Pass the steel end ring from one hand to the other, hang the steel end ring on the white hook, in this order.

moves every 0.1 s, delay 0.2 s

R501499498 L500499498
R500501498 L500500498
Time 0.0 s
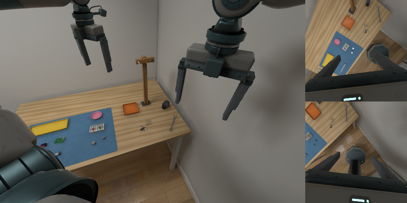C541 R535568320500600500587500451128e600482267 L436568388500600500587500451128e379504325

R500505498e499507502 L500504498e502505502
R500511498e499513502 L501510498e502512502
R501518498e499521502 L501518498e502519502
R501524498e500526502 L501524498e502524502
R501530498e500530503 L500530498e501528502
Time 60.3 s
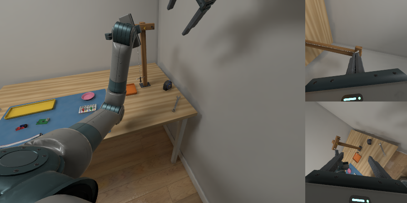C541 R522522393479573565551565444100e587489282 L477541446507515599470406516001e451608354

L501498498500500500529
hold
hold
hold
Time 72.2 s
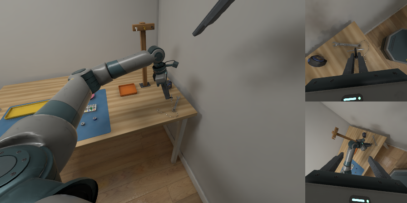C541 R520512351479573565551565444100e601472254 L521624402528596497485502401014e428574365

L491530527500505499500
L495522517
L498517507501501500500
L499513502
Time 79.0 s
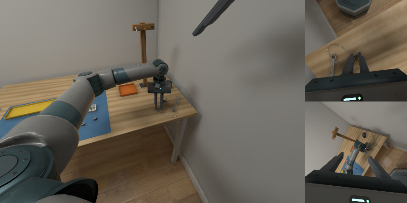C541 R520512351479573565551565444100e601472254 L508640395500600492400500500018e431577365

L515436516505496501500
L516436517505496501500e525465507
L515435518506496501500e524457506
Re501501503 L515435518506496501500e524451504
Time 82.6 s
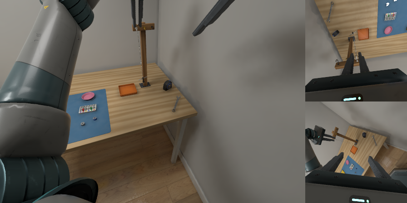C541 R520512351479573565551565444100e601472254 L479536442491595529404500471018e441508358

hold
hold
hold
hold
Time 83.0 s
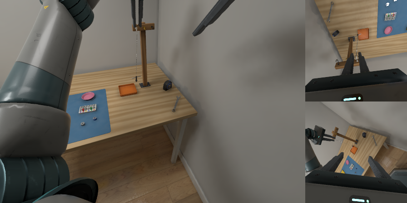C541 R520512351479573565551565444100e601472254 L479536442491595529404500471018e441508358

hold
hold
hold
hold
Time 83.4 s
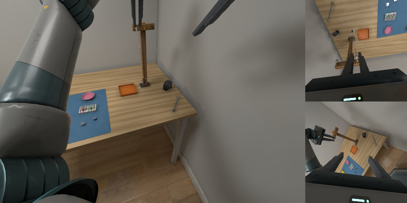C541 R520512351479573565551565444100e601472254 L479536442491595529404500471018e441508358

hold
hold
hold
hold
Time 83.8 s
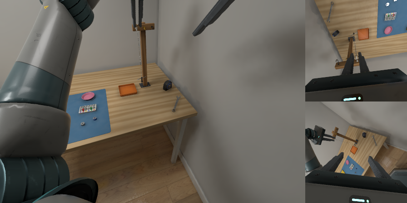C541 R520512351479573565551565444100e601472254 L479536442491595529404500471018e441508358

hold
hold
hold
hold
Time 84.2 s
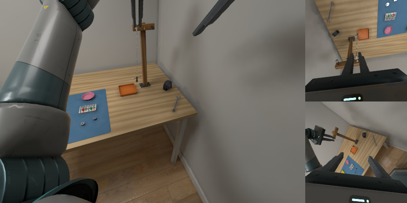C541 R520512351479573565551565444100e601472254 L479536442491595529404500471018e441508358

hold
hold
hold
hold
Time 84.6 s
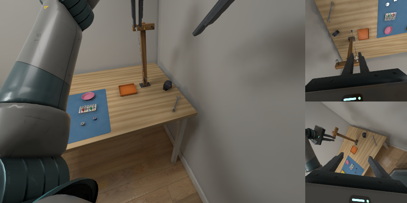C541 R520512351479573565551565444100e601472254 L479536442491595529404500471018e441508358

hold
hold
hold
hold
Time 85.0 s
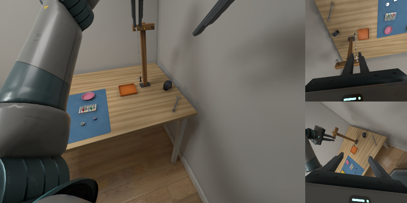C541 R520512351479573565551565444100e601472254 L479536442491595529404500471018e441508358

hold
hold
hold
hold
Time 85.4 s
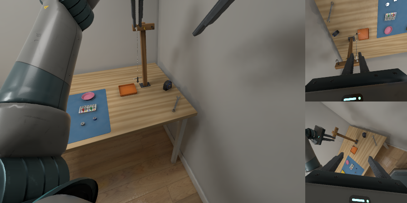C541 R520512351479573565551565444100e601472254 L479536442491595529404500471018e441508358

hold
hold
hold
hold
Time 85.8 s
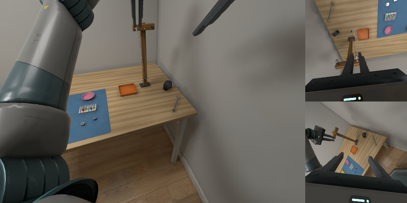C541 R520512351479573565551565444100e601472254 L479536442491595529404500471018e441508358

hold
hold
hold
hold
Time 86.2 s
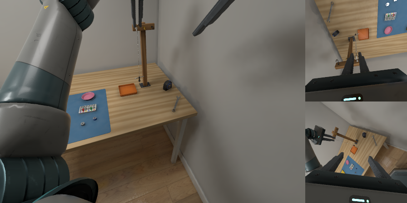C541 R520512351479573565551565444100e601472254 L479536442491595529404500471018e441508358

hold
hold
hold
hold
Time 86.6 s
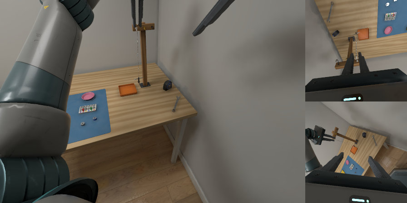C541 R520512351479573565551565444100e601472254 L479536442491595529404500471018e441508358

hold
hold
hold
hold
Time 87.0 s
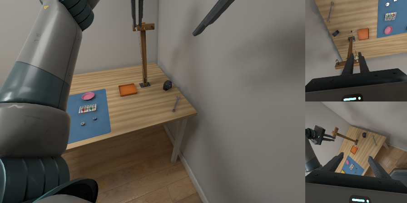C541 R520512351479573565551565444100e601472254 L479536442491595529404500471018e441508358

L500499500
L499500503
L499501506
L498502507
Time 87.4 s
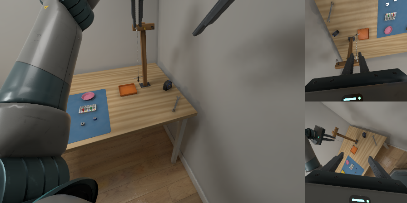C541 R520512351479573565551565444100e601472254 L479536442491595529404500471018e441508358

L499503506
L499505504
L499506501
L500508499
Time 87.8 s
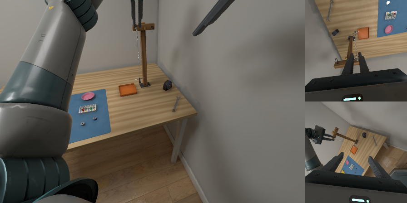C541 R520512351479573565551565444100e601472254 L478537445491595529404500471018e444509359

L500508498
L500509497
L500508497
L501507497
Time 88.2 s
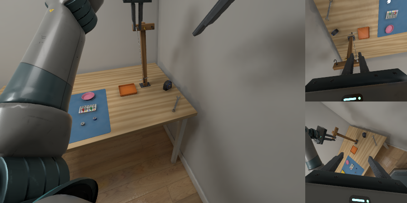C541 R520512351479573565551565444100e601472254 L478541445491595529404500471018e442511360

L501504498
hold
L500500498
hold
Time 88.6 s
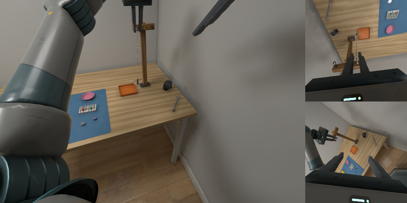C541 R520512351479573565551565444100e601472254 L478543445491595529404500471018e441512360

hold
hold
hold
hold
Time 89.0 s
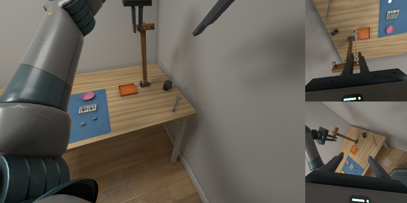C541 R520512351479573565551565444100e601472254 L478543445491595529404500471018e440512360

hold
hold
hold
hold
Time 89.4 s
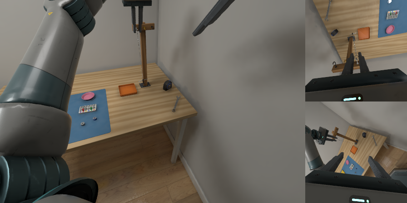C541 R520512351479573565551565444100e601472254 L478543445491595529404500471018e440512360

hold
hold
hold
hold
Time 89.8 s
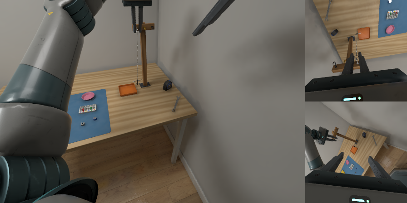C541 R520512351479573565551565444100e601472254 L478543445491595529404500471018e440512360

hold
hold
hold
hold
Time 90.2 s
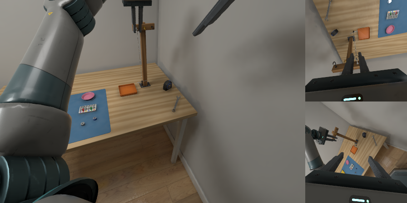C541 R520512351479573565551565444100e601472254 L478543445491595529404500471018e440512360

hold
hold
hold
hold
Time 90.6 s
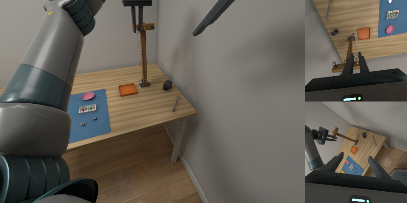C541 R520512351479573565551565444100e601472254 L478543445491595529404500471018e440512360

hold
hold
hold
hold
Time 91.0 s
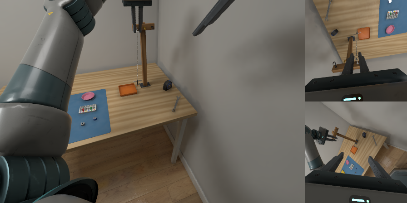C541 R520512351479573565551565444100e601472254 L478543445491595529404500471018e440512360

hold
hold
hold
hold
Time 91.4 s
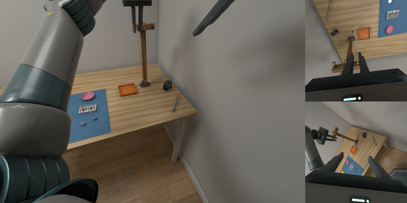C541 R520512351479573565551565444100e601472254 L478543445491595529404500471018e440512360

hold
hold
hold
hold
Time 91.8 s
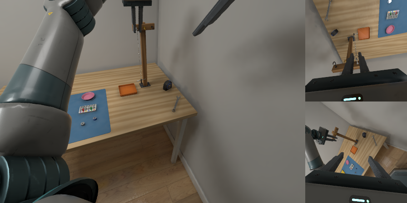C541 R520512351479573565551565444100e601472254 L478543445491595529404500471018e440512360

hold
hold
hold
hold
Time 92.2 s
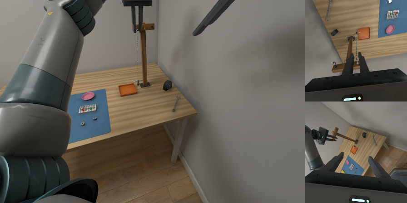C541 R520512351479573565551565444100e601472254 L478543445491595529404500471018e440512360

hold
hold
hold
hold
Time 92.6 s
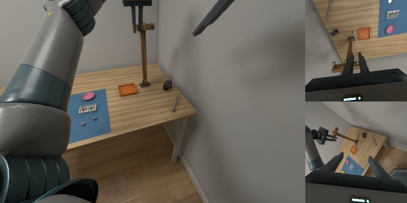C541 R520512351479573565551565444100e601472254 L478543445491595529404500471018e440512360

hold
hold
hold
hold
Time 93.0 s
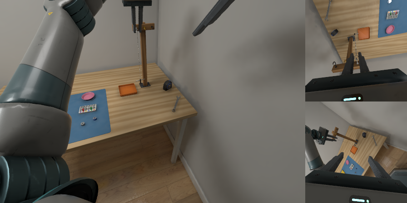C541 R520512351479573565551565444100e601472254 L478543445491595529404500471018e440512360

hold
hold
hold
hold
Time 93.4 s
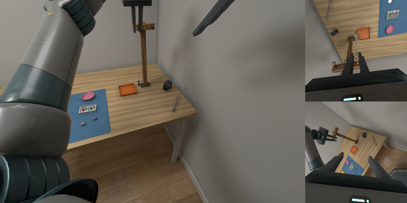C541 R520512351479573565551565444100e601472254 L478543445491595529404500471018e440512360

hold
L501498498500500500522
hold
hold
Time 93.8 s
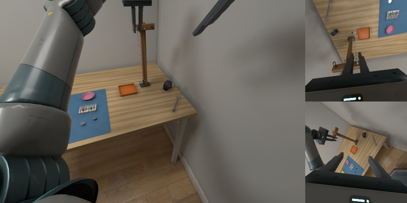C541 R520512351479573565551565444100e601472254 L478543445491595529404500471038e441512360

hold
hold
L500497496
L501494494
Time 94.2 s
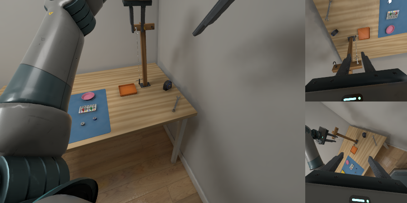C541 R520512351479573565551565444100e601472254 L478543445491595529404500471040e441512360

L503488488
L506482481e498489495
L510478471
L513478462
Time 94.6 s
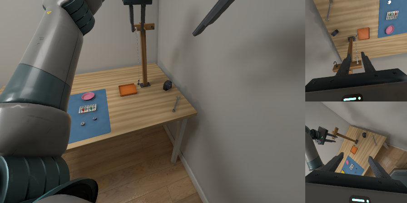C541 R520512351479573565551565444100e601472254 L479541443491595529404500471040e440512360

L515481458
L514483461e489490492
L511487469e494489493
L508491478e497489493
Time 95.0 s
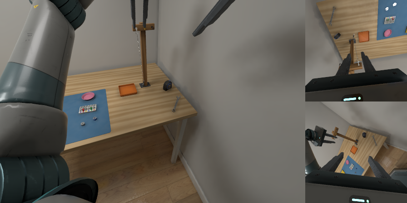C541 R520512351479573565551565444100e601472254 L483534431491595530404500471040e434507357

L505495486
hold
hold
hold
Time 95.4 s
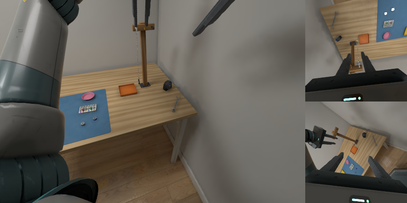C541 R520512351479573565551565444100e601472254 L485532425491595530404500471040e433504355

hold
hold
hold
hold
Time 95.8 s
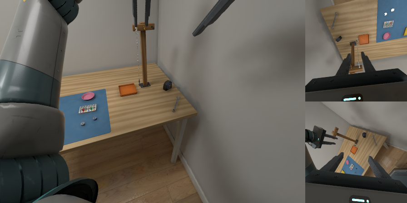C541 R520512351479573565551565444100e601472254 L485532425491595529404500471040e433504355

hold
hold
hold
hold
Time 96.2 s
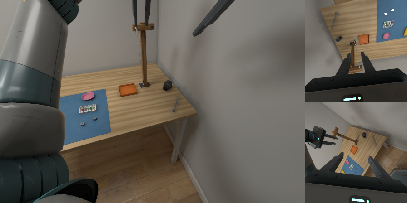C541 R520512351479573565551565444100e601472254 L485532425491595529404500471040e433504355

hold
hold
hold
hold
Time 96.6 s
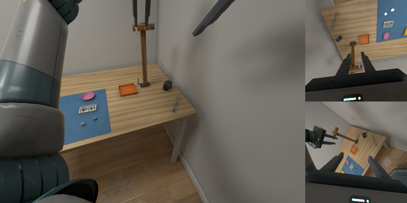C541 R520512351479573565551565444100e601472254 L485532425491595529404500471040e433504355

hold
hold
hold
hold
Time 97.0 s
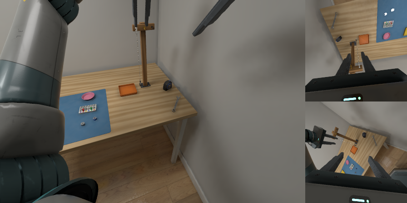C541 R520512351479573565551565444100e601472254 L485532425491595529404500471040e433504355

hold
hold
hold
hold
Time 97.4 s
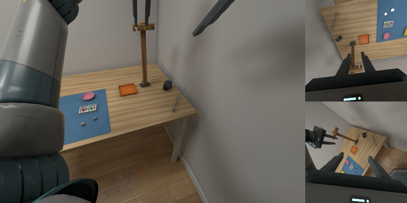C541 R520512351479573565551565444100e601472254 L485532425491595529404500471040e433504355

hold
hold
hold
hold
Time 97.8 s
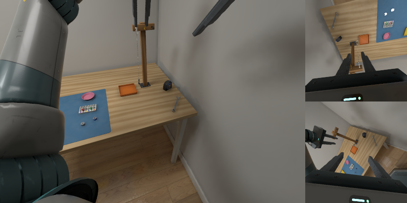C541 R520512351479573565551565444100e601472254 L485532425491595529404500471040e433504355

done
